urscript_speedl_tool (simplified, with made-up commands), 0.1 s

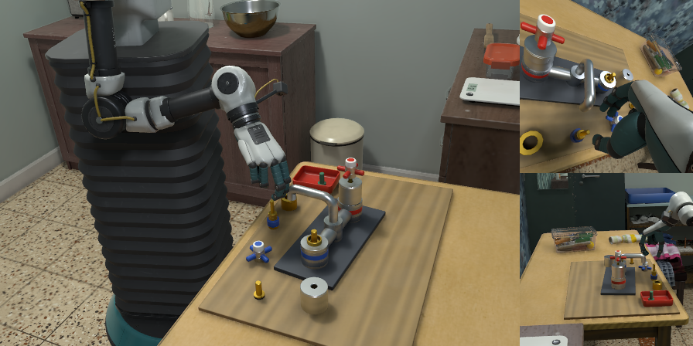R -14 565 917, 0 100 0, 50 0 -86, 37, tips 15 21 124, 24 73 125, 6 73 125, -10 40 66, -21 39 59. Base. Camera 682, -3 50 87, 100 7 0

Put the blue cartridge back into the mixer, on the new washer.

speedl(in_tool([0.016, -0.033, 0.002, 0.00, 0.05, 0.51]), a=5)
rq_move(157)
set_thumb([0.000, 0.000, 0.000])
set_index([0.000, 0.000, 0.000])
set_middle([0.000, 0.000, 0.000])
set_ring([0.000, 0.000, 0.000])
set_little([0.000, 0.000, 0.000])
set_base([0.000, 0.000, 0.00])
